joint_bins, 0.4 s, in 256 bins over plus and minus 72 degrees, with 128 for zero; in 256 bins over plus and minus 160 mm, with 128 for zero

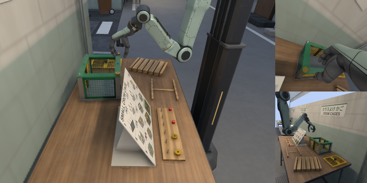R joints -11 3 135 -25 -107 27, 507 14 296, 1 0 -100, 86 -51 1, 40, tips 19 26 149, 31 86 150, 8 86 150, -13 48 80. Torso joints 744. Base. Camera 559 1072 737, -13 -83 -55, -99 13 3

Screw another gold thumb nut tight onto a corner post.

105 118 139 138 132 117 89 128 128 128 128 128 128 128 128 128 128 128 128 128 128 128 128
